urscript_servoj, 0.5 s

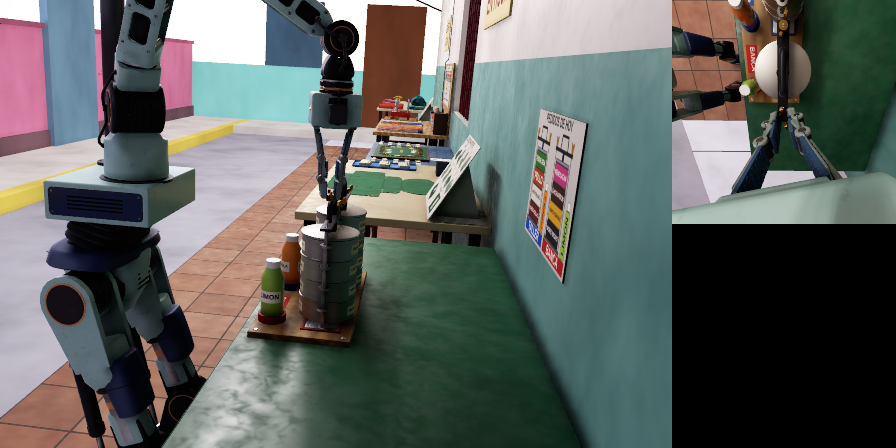R joints 56 25 60 112 -26 58 -90, 451 -48 312, -1 1 -100, 96 27 -1, 14. Torso joints 422. Base. Camera 607 -1243 548, -11 96 -25, 99 13 5
servoj([0.9715, 0.4401, 1.0457, 1.9597, -0.4459, 1.0042, -1.5640])
rq_move(229)
set_torso([0.422])
set_base([0.000, 0.000, 0.0000])

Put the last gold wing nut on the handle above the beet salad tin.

servoj([0.9674, 0.4432, 1.0381, 1.9660, -0.4511, 0.9913, -1.5537])
rq_move(255)
